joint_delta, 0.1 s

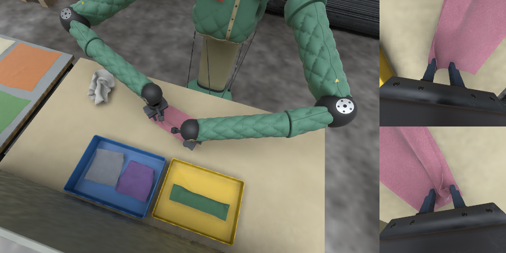R joints 66 49 -87 118 69 -84 -166, 639 -175 19, 0 0 -100, 82 -57 0, 36. L joints 78 30 -98 100 84 -85 -29, 709 49 23, -15 8 -98, -97 17 16, 30. Torso joints 720. Base. Camera 988 84 847, -39 -9 -92, -31 95 4

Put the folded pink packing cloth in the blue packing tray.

R502502501493502500492503 L499512503518451537503500 B500500500
